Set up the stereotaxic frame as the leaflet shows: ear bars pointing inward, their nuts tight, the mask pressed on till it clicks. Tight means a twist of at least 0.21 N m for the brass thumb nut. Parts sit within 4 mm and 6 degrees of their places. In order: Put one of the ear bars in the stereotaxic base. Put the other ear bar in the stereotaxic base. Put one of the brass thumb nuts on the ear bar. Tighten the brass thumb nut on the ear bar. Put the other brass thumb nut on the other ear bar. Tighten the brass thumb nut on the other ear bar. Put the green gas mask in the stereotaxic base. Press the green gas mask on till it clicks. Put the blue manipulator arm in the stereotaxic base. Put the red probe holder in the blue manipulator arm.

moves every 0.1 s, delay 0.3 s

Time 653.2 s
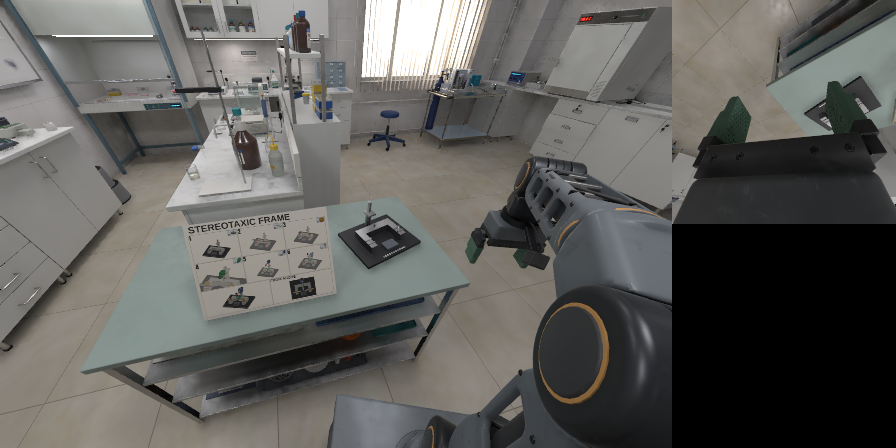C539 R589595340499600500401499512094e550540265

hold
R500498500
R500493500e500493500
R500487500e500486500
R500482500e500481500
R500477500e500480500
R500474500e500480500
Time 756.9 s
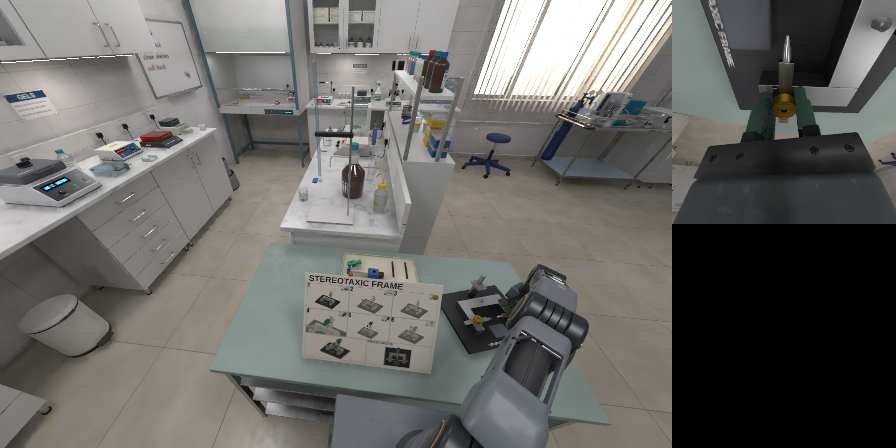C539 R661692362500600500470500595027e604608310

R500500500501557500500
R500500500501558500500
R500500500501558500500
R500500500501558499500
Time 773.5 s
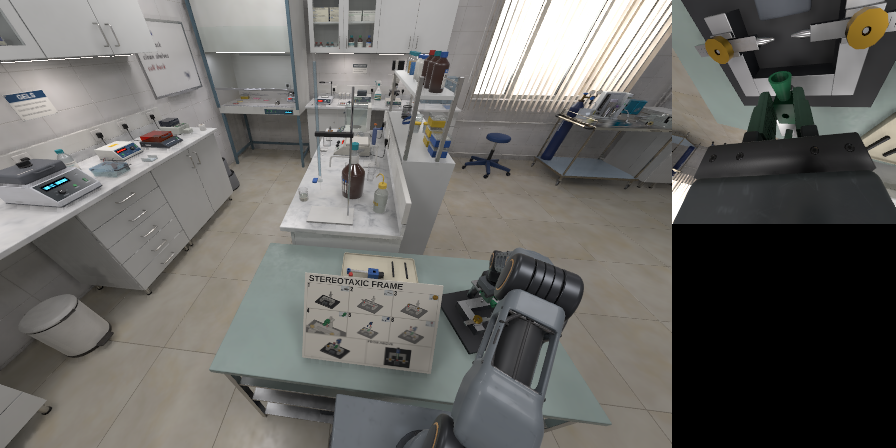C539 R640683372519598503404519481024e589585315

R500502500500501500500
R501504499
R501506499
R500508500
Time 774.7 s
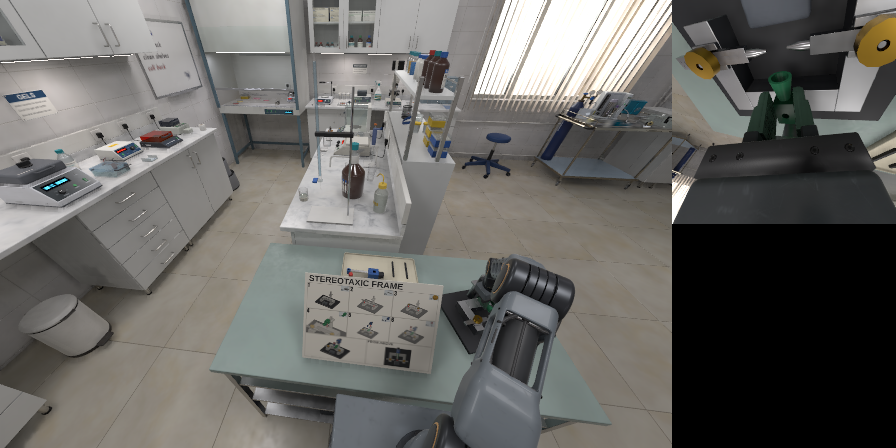C539 R640691371519598503404519482024e590590316

R500501500500500500512
hold
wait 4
R500500500499500503500
R500502499499500509500
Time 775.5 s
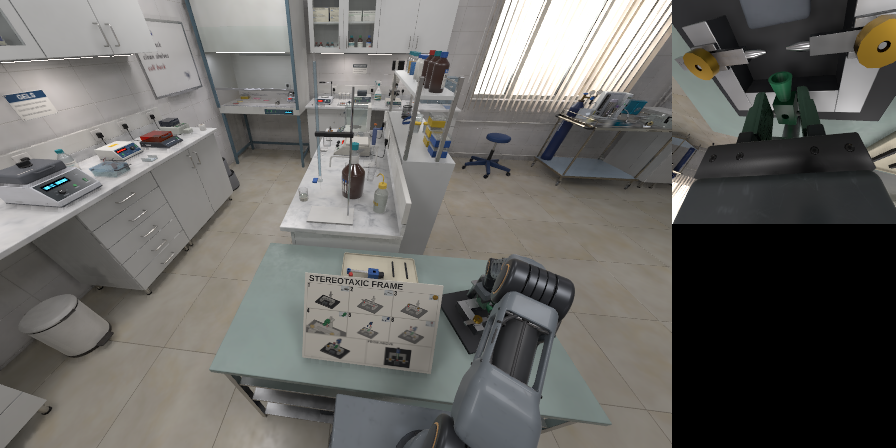C539 R640691371519598503404519482036e590590316

R501505499499500512500
R500507499499500512500
R499506500499500509500
hold
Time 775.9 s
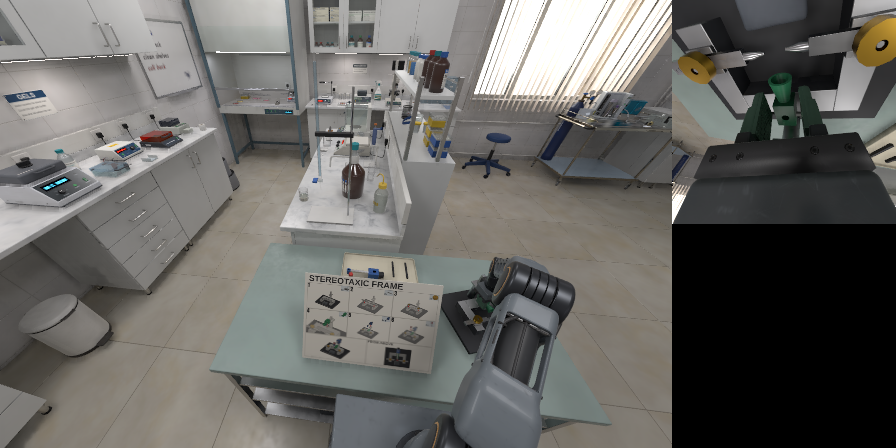C539 R640692371511599502402511482036e592592316

R500500500500500501500
hold
R500500500500500500464
hold
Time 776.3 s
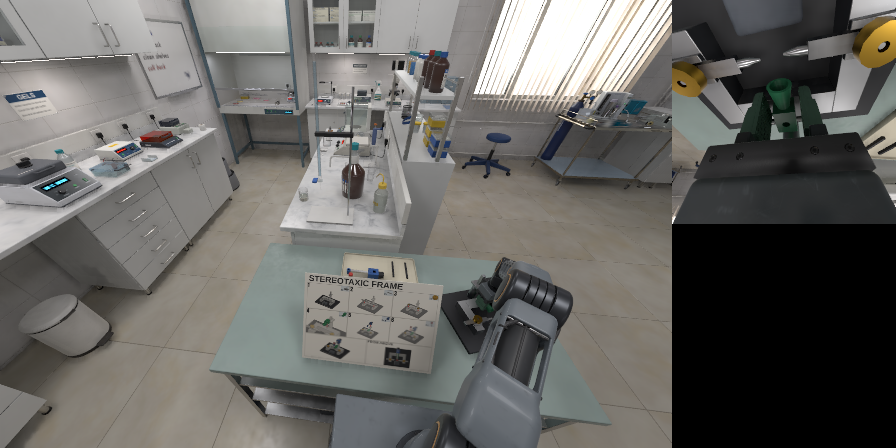C539 R640694371500600500402500481036e595598316

hold
hold
hold
hold
hold
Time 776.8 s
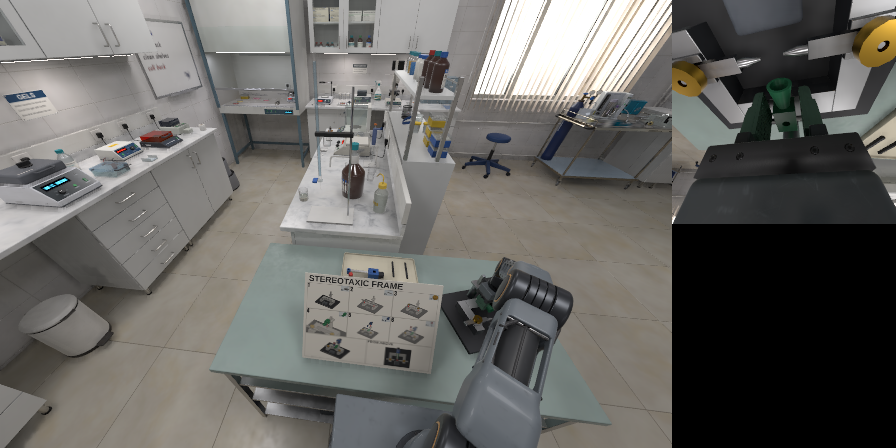C539 R640694371500600500402500481033e595598316

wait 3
R500504500
R500507500
R500510500
R500512500
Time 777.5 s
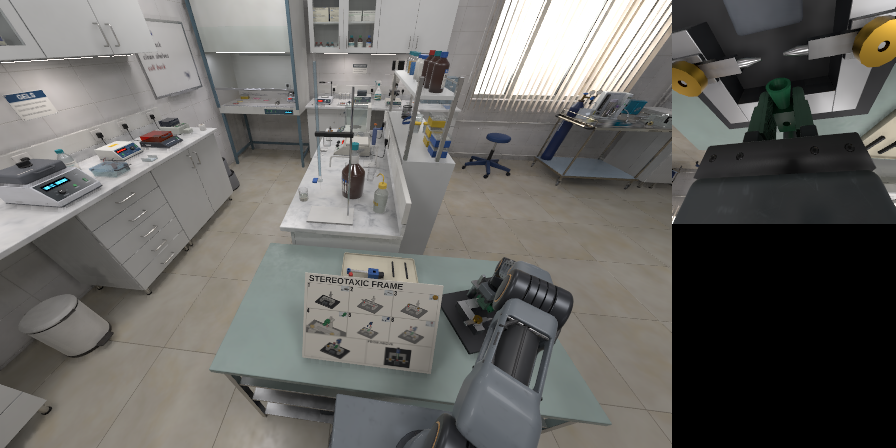C539 R640694371500600500402500481023e595598316

R500512500
hold
R500508500
R500504500
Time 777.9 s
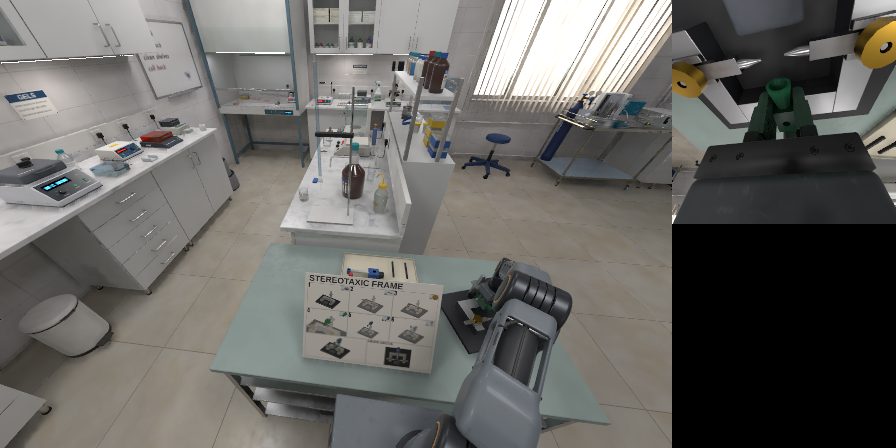C539 R641694372500600501402500481023e595598317

R500500500
R500497500
hold
hold
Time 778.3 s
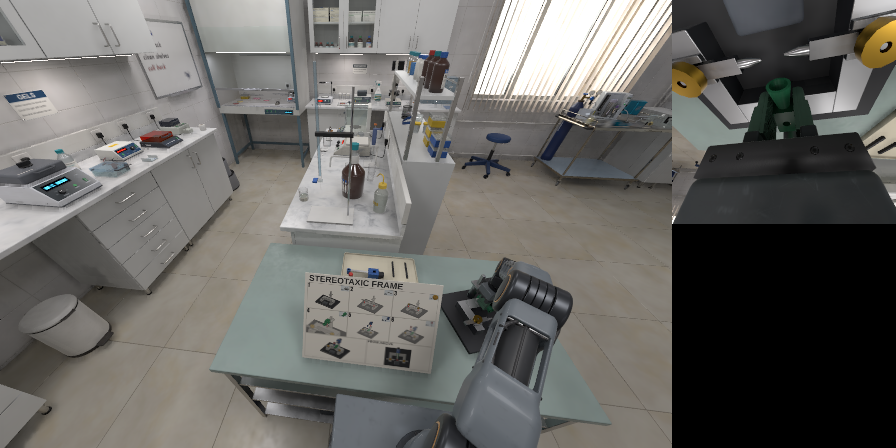C539 R640694371500600501402500481023e595598316

R500498500
R500499500
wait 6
R500499500500501500511
hold
hold
hold
R499500500
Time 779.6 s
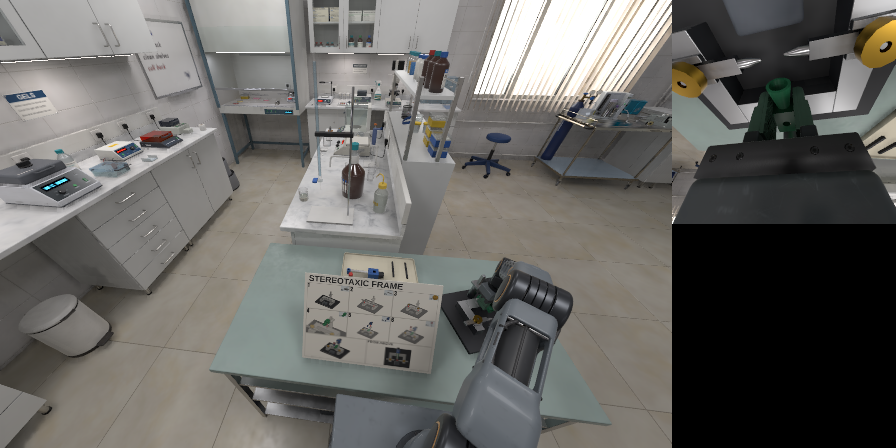C539 R640694371500600500402500481023e595598316

hold
R500500500
hold
hold
hold
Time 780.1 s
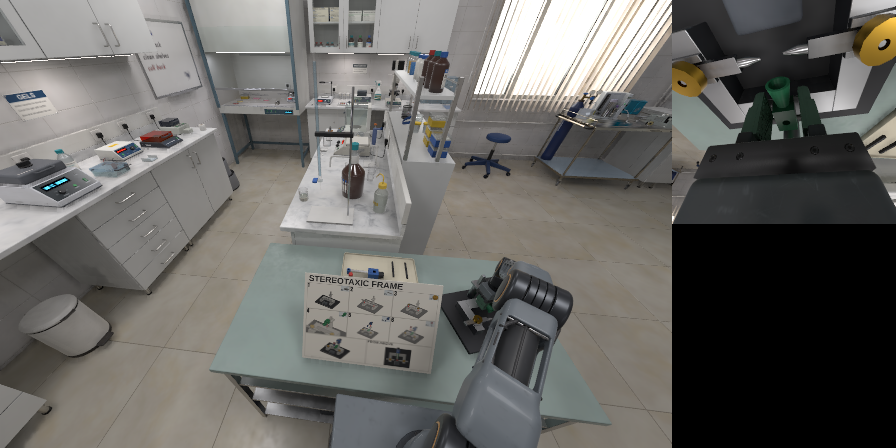C539 R640694371500600500402500482034e595598316

hold
R500501500
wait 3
R499490500
R499479500
R498470501
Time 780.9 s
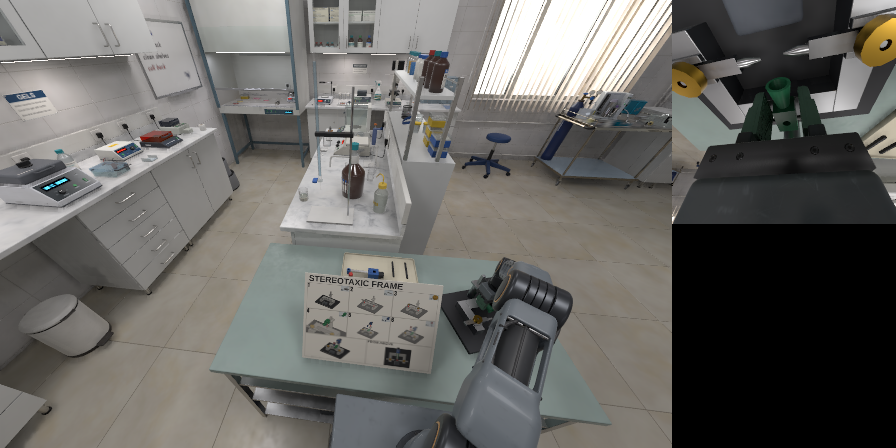C539 R640694371500600500402500482034e595598316

R494465502499503500500
R483460507499509500500
R470458512500516500504
R458466517500522500500
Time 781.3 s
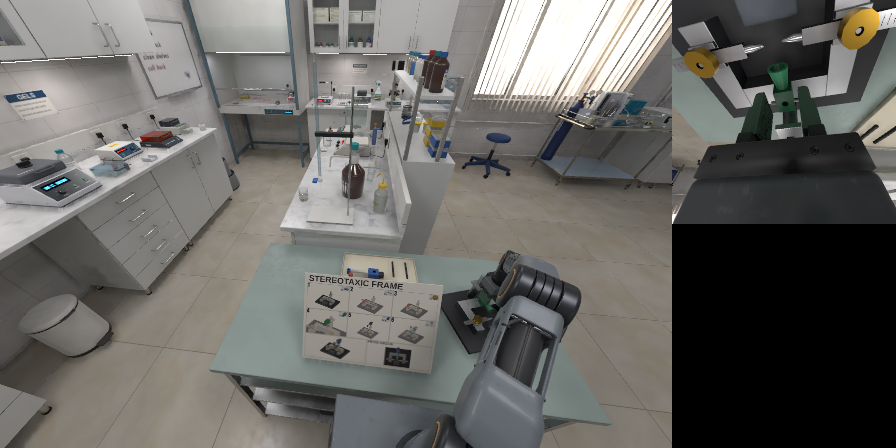C539 R639684372500600500401500483034e593592315

R450476520500527500507
R446486522500529501500
R445493523500530501509
R444499523500531500500
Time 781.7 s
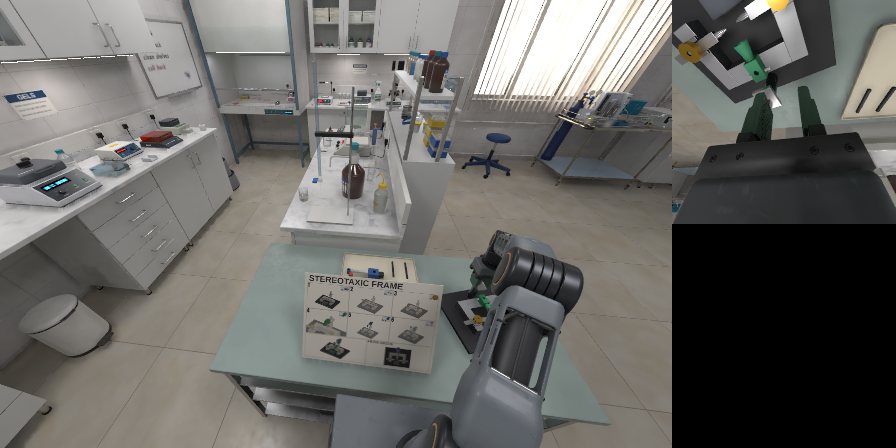C539 R624668378500600500401500511034e585579314

R444503523501530500500
R444506523501530501500
R445509523500530501505
R445512523500530500500
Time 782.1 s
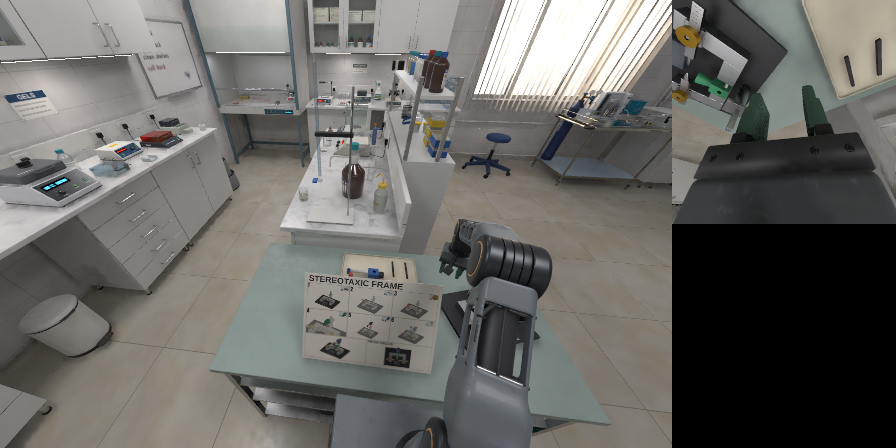C539 R599665387501600500416501554043e573575318

R445515523501530500500
R446517522501530501500
R448520522500529501505
R449524521500527500500
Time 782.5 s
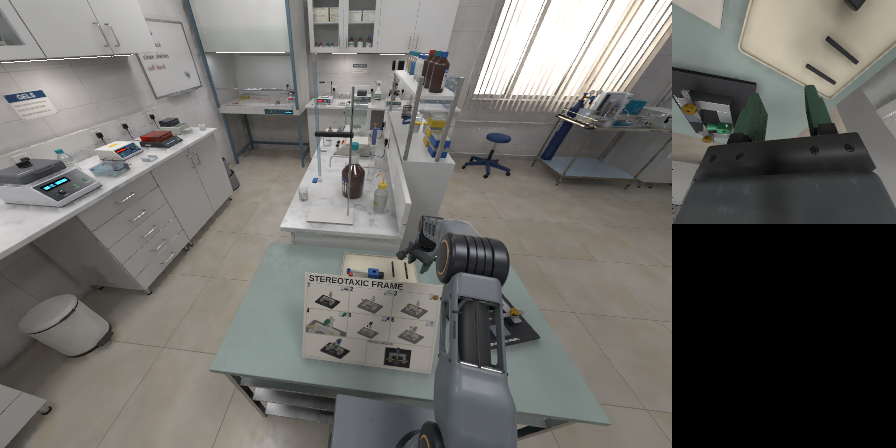C539 R575670397501600500449501586048e561578324

R452527520501526500500
R461528516501522501500
R471527512501516501500
R482523508501510500500
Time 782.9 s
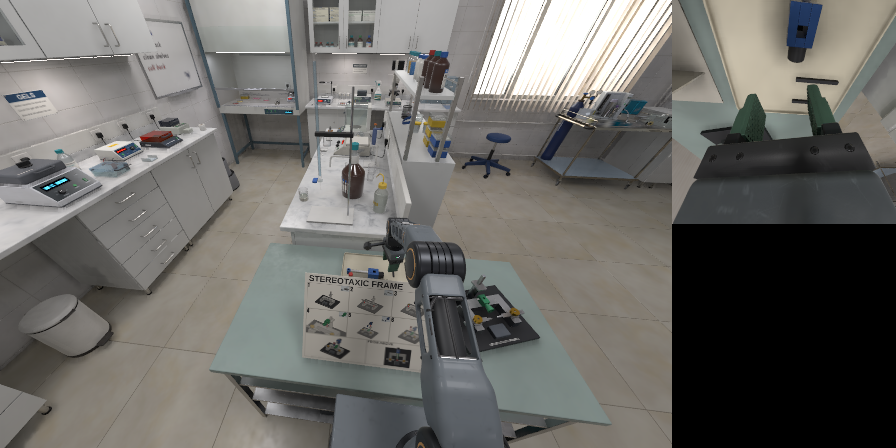C539 R551679407501600499490501599053e550589331

R492518504501505500500
R498510502
hold
hold
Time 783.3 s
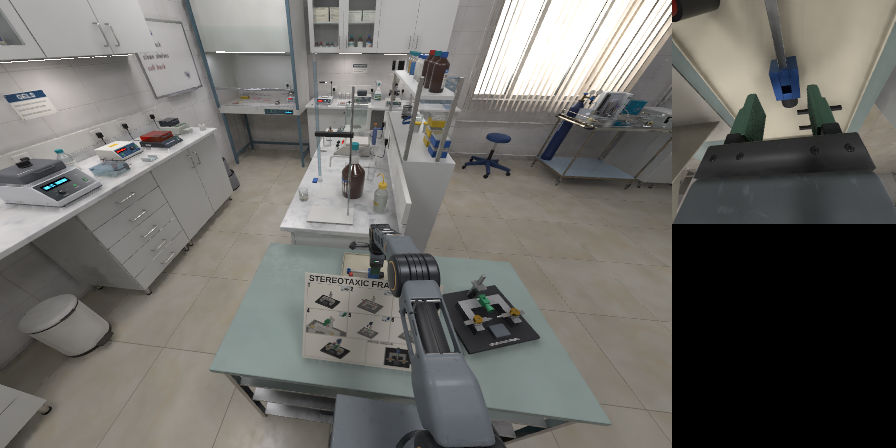C539 R540690411500600500512500599053e543602335

hold
R500500500
R500501500
R501508500
R502516501
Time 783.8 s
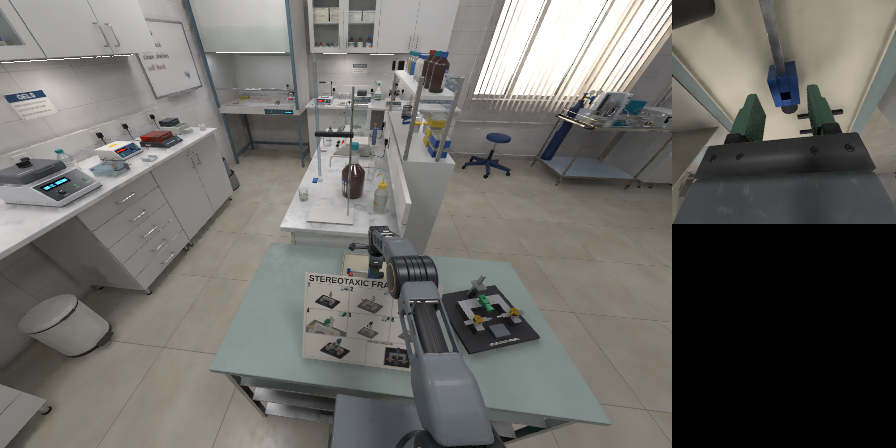C539 R540692411500600500512500599053e543604335

R501520501
R500519500
R500517500
R500514500
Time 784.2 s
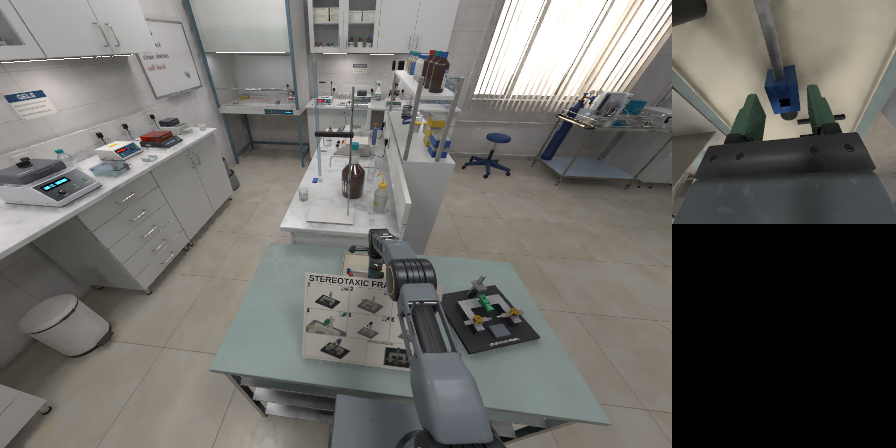C539 R540697412500600500512500599053e543607336

R500508500
R500502500
hold
R500500500500500500460
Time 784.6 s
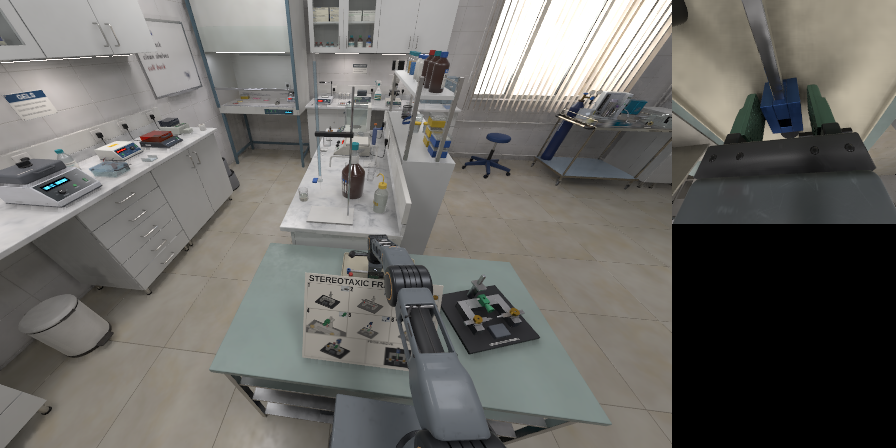C539 R540704411500600500512500599053e543614336

R500500500500500500460
R500500500500500500460
R500500500500500500460
R500500500500500500460
R500500500500500500490
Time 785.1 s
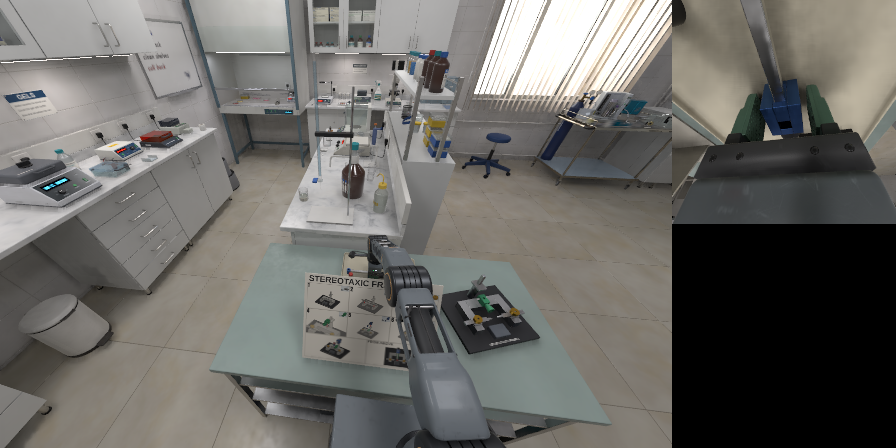C539 R540704412500600500512500599047e543615336

R500500500500500500490
R500500500500500500490
hold
hold
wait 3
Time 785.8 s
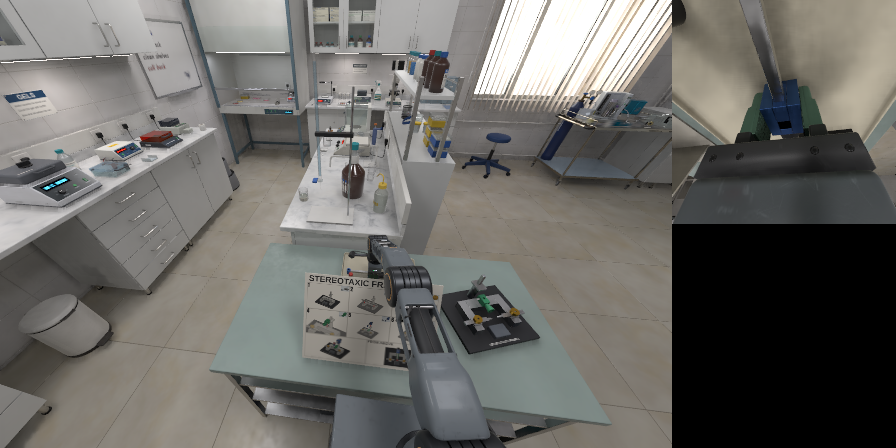C539 R540704412500600500512500599036e543615336

R504492499500498500500
R510484497500495500500
R522478494500489500500
R535477490500481500500
R545475488500475500500
R550474486499473500500
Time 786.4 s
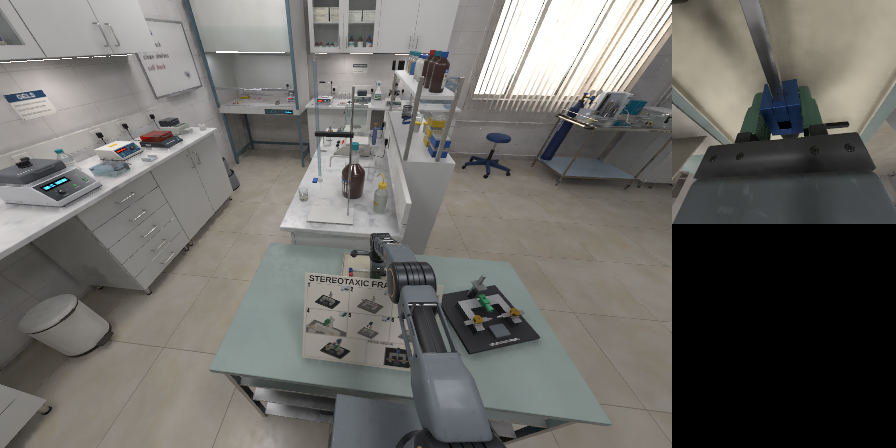C539 R543700411500600500506500600036e544611336

R552474485499472500500
R553474485500471500500
R553474485500470499500
R554475485499470499500
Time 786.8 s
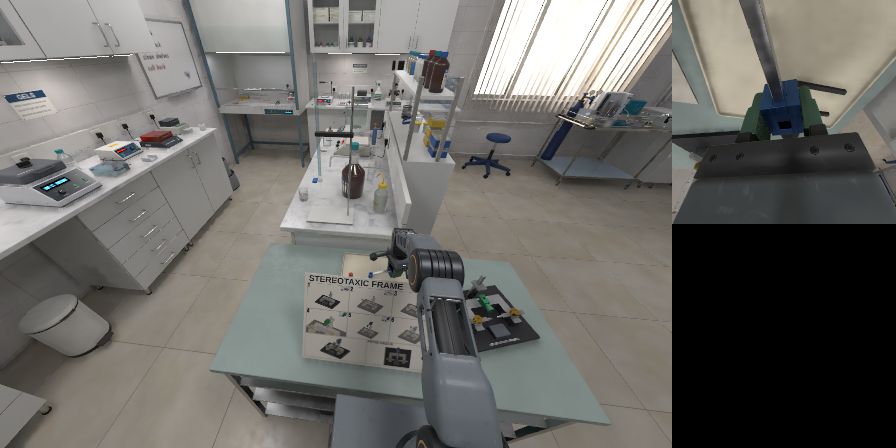C539 R563689405500600500468500595036e554597333

R554476485499471500500
R554477486499471500500
R554477485499470499500
R554478485500470499500
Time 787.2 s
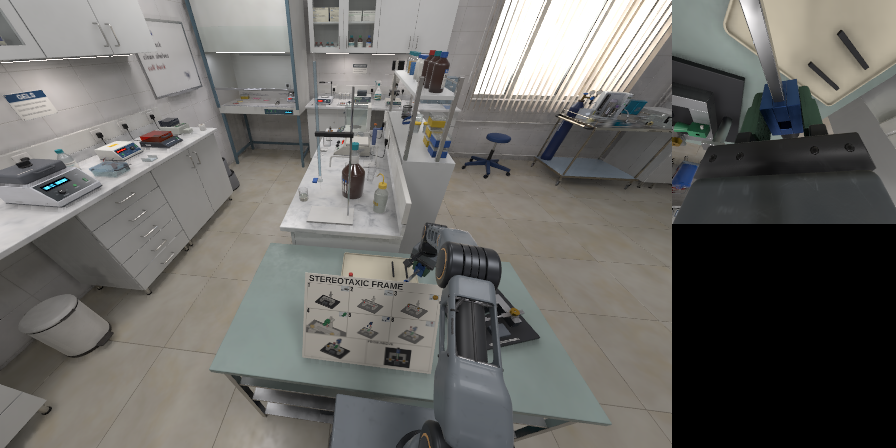C539 R587678399500600500429500571036e565588328

R554479485500470500500
R553481485500470500500
R548485486500473500500
R541489488499477499500
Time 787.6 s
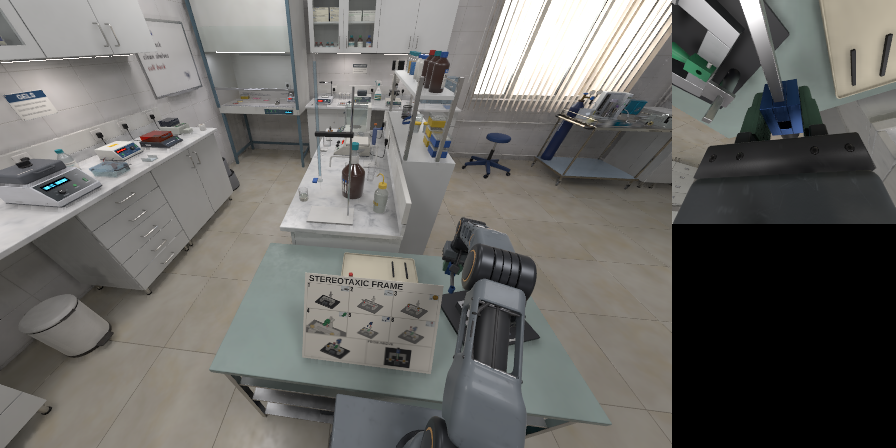C539 R611668393500600500405500532036e576585322

R533496491499481499500
R525501493500485500500
R515506496500491500500
R507508498
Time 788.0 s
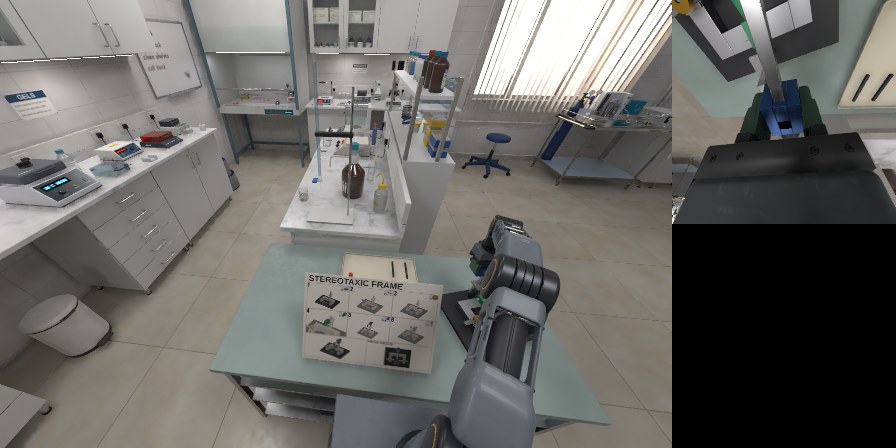C539 R631662387500600500400500493036e586589319

R502506500
hold
hold
hold
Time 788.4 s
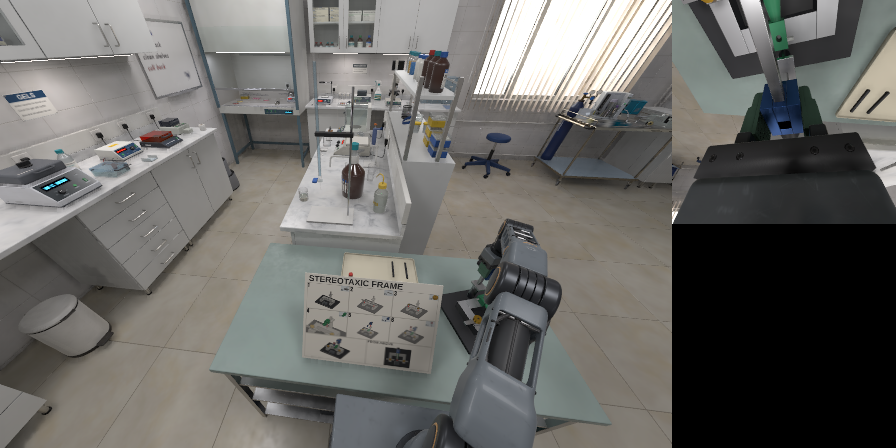C539 R637666385500600500402499482036e590595318

hold
R499501500501499500500
R499503500502498500500
R499504500
R500504500
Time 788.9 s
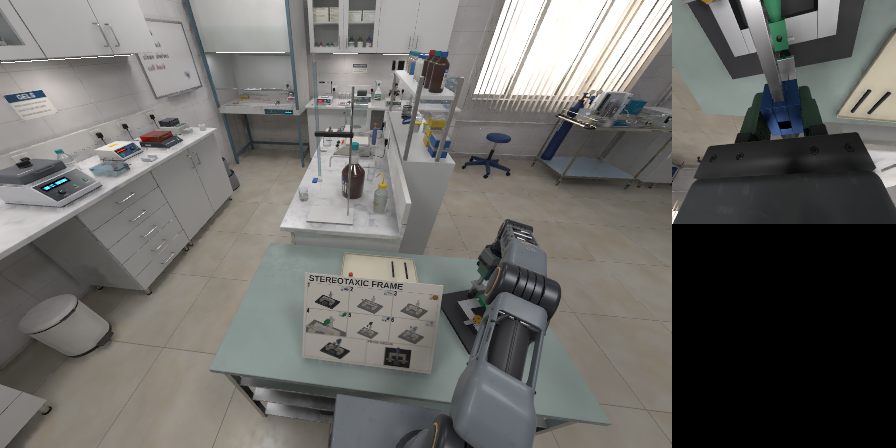C539 R637666386500600500402500482036e590595319

R500508500
R500511500
R500514500
R500515500
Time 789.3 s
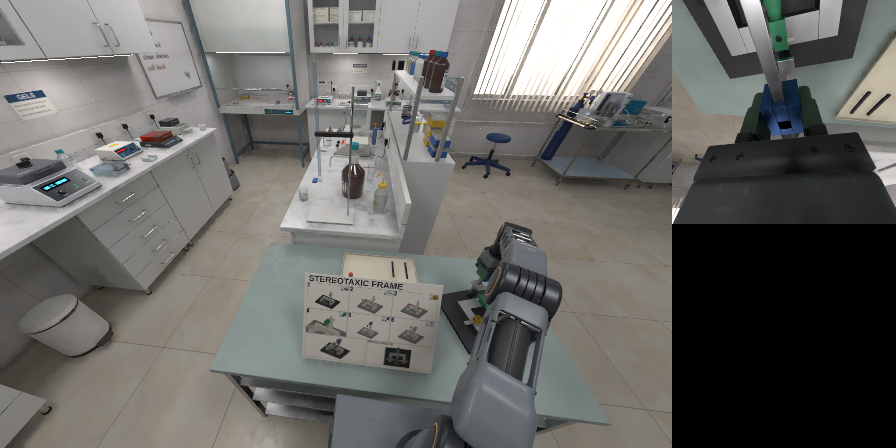C539 R637668386500600501402500480036e590595318

R500514500
R500513500
R500513500
R500511500
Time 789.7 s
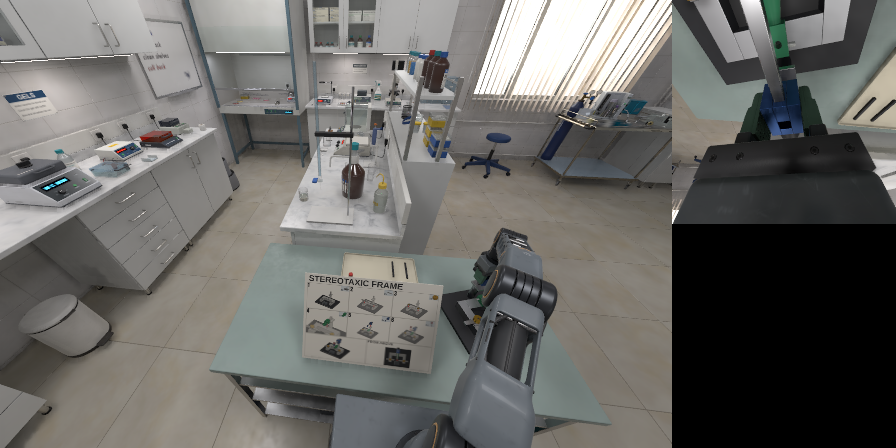C539 R637675386500600501402500480036e590598319

R499506500
hold
hold
R500501500500500500510
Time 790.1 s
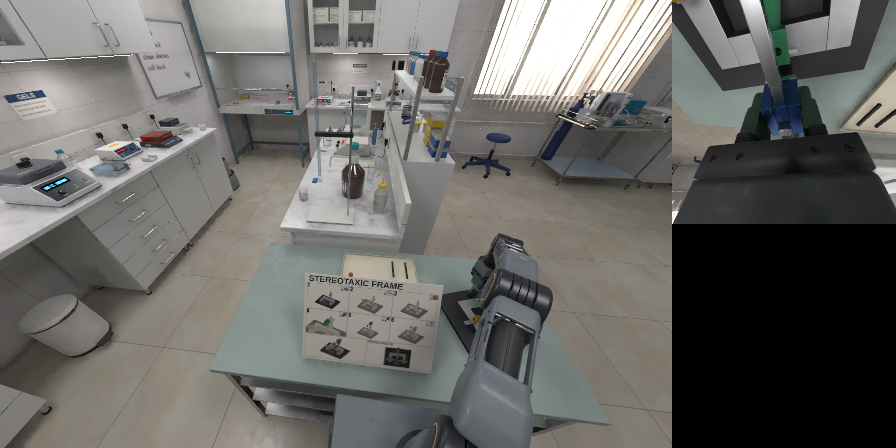C539 R637680386500600501402500480036e591601320

hold
hold
hold
hold
hold
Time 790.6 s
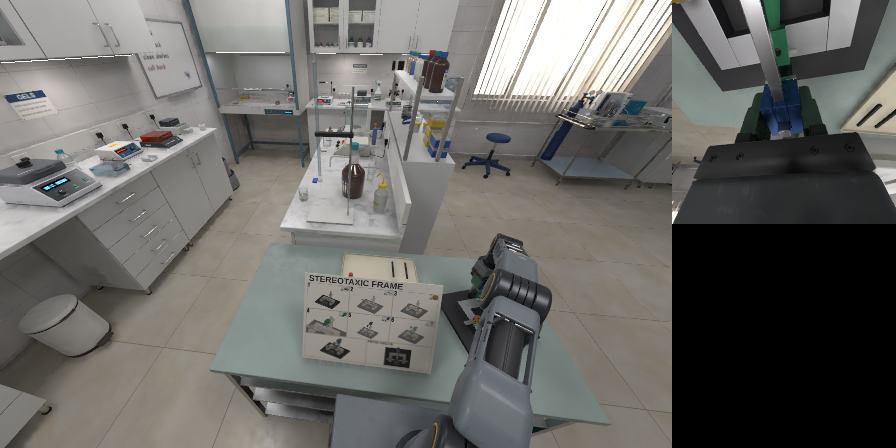C539 R637680386500600501402500480036e591602320

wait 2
R500490500
R500480500
R499474500
R497472500
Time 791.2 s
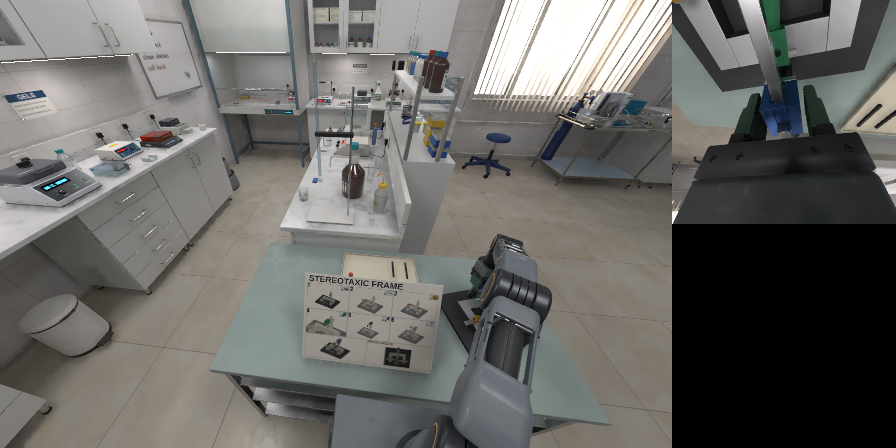C539 R637680386500600501402500480046e591602320

R487472502
R473474503
R458482505
R447490506500500500497
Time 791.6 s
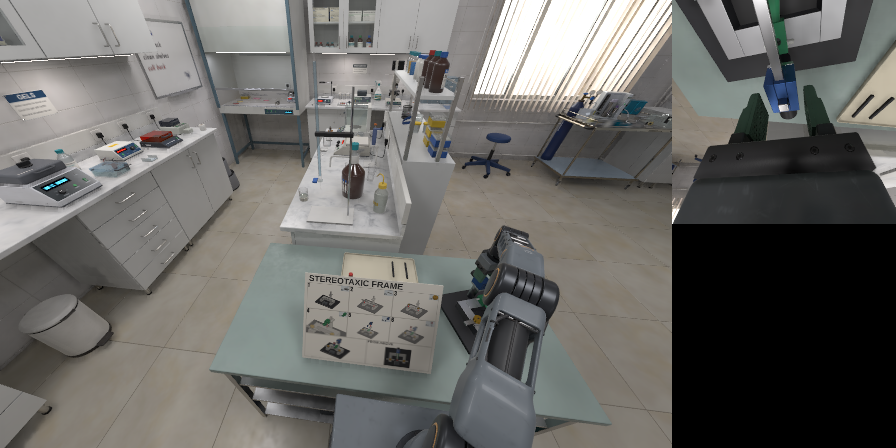C539 R637670386500600502402500480046e590595319

R442496507
R441500507
R441503507
R442504507
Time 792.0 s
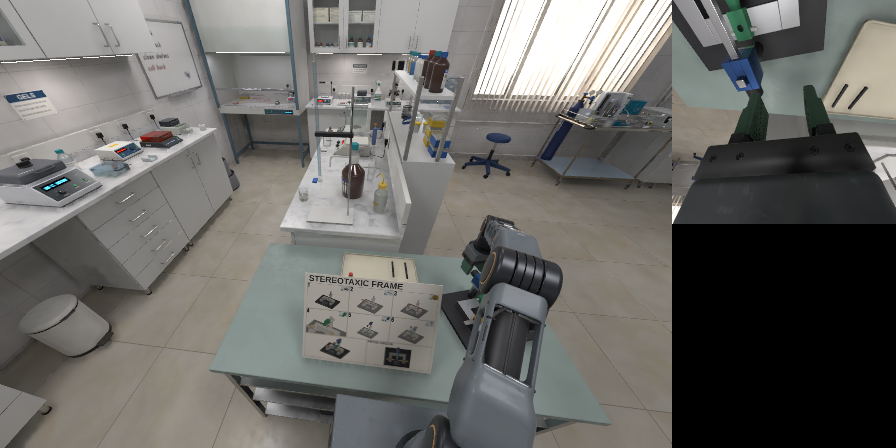C539 R619662388500600502402501480046e580581318

R442505506
R442507506499501501500
R442508507
R442509507500500500496
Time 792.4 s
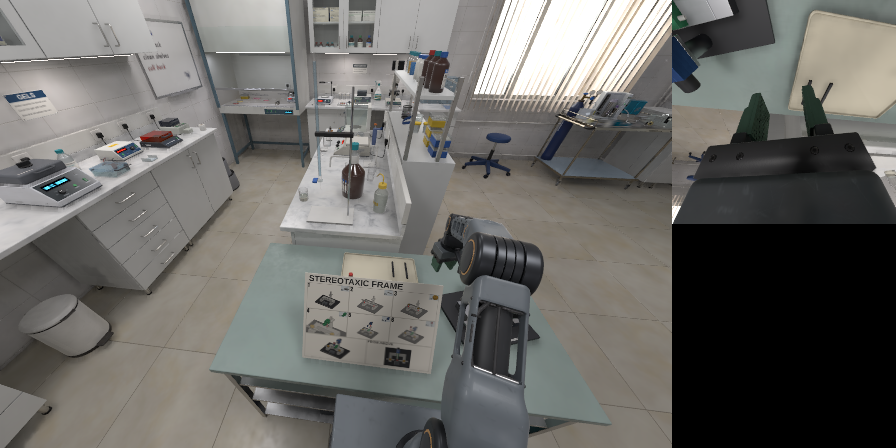C539 R593662391500600501402501481043e568573319

R442510507
R442510507500500501495
R443511507
R443511507
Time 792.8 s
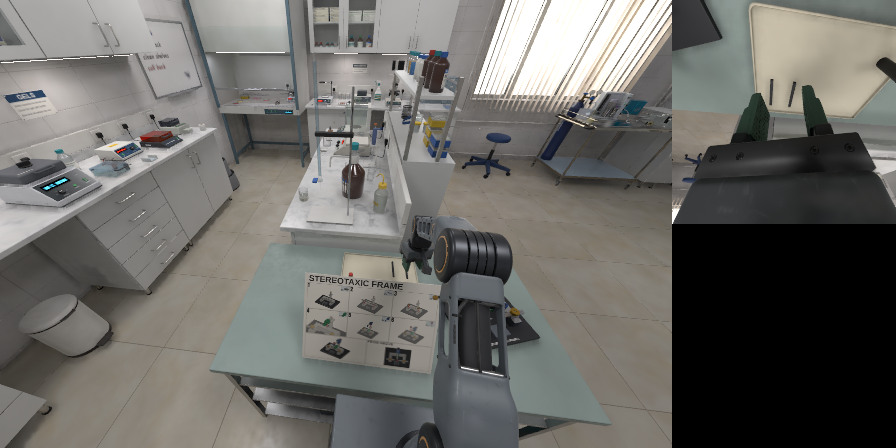C539 R567666393500600501402501481043e556572321

R443513506
R445513506
R452513506
R460512505
